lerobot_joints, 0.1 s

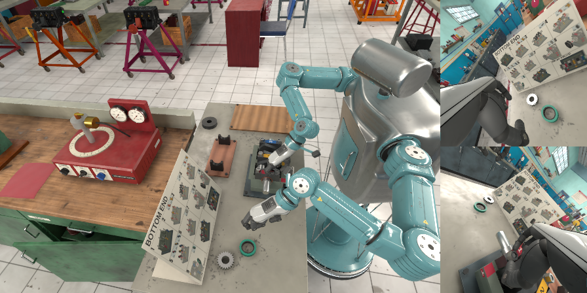R joints 110 -2 -100 103 61 -77 93, 430 115 130, 1 0 -100, 95 32 1, 15, tips 15 25 107, 19 66 109, 7 44 64. L joints 103 74 -81 114 66 -82 58, 508 384 203, 0 0 -100, -95 -31 0, 31, tips 16 -15 108, 16 -79 109, 6 -44 74. Torso joints 287. Base. Camera 561 781 938, 9 -71 -70, -100 -6 -7
{"right_j1.pos": 110.2, "right_j2.pos": -1.6, "right_j3.pos": -100.1, "right_j4.pos": 103.2, "right_j5.pos": 61.1, "right_j6.pos": -76.6, "right_j7.pos": 92.9, "right_grip.pos": 15, "right_thumb_x.pos": 15.1, "right_thumb_y.pos": 25.4, "right_thumb_z.pos": 106.9, "right_index_x.pos": 18.7, "right_index_y.pos": 65.7, "right_index_z.pos": 108.6, "right_middle_x.pos": 6.7, "right_middle_y.pos": 44.5, "right_middle_z.pos": 63.5, "left_j1.pos": 103.3, "left_j2.pos": 74.1, "left_j3.pos": -81.3, "left_j4.pos": 114.2, "left_j5.pos": 65.7, "left_j6.pos": -82.1, "left_j7.pos": 58.1, "left_grip.pos": 33, "left_thumb_x.pos": 16.0, "left_thumb_y.pos": -15.0, "left_thumb_z.pos": 107.8, "left_index_x.pos": 15.9, "left_index_y.pos": -79.1, "left_index_z.pos": 108.6, "left_middle_x.pos": 6.2, "left_middle_y.pos": -43.5, "left_middle_z.pos": 74.2, "t1.pos": 286.9, "forward.pos": 0.0, "left.pos": 0.0, "turn_left.pos": 0.0}

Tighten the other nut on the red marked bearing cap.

{"right_j1.pos": 110.4, "right_j2.pos": -1.5, "right_j3.pos": -99.9, "right_j4.pos": 103.2, "right_j5.pos": 61.5, "right_j6.pos": -76.6, "right_j7.pos": 92.6, "right_grip.pos": 13, "right_thumb_x.pos": 17.1, "right_thumb_y.pos": 27.5, "right_thumb_z.pos": 105.9, "right_index_x.pos": 17.7, "right_index_y.pos": 66.7, "right_index_z.pos": 107.6, "right_middle_x.pos": 6.7, "right_middle_y.pos": 42.5, "right_middle_z.pos": 70.5, "left_j1.pos": 103.3, "left_j2.pos": 74.1, "left_j3.pos": -81.3, "left_j4.pos": 114.2, "left_j5.pos": 65.7, "left_j6.pos": -82.1, "left_j7.pos": 58.1, "left_grip.pos": 32, "left_thumb_x.pos": 16.0, "left_thumb_y.pos": -14.9, "left_thumb_z.pos": 107.9, "left_index_x.pos": 15.6, "left_index_y.pos": -78.6, "left_index_z.pos": 108.8, "left_middle_x.pos": 6.2, "left_middle_y.pos": -43.5, "left_middle_z.pos": 74.1, "t1.pos": 286.9, "forward.pos": 0.0, "left.pos": -0.1, "turn_left.pos": 0.0}
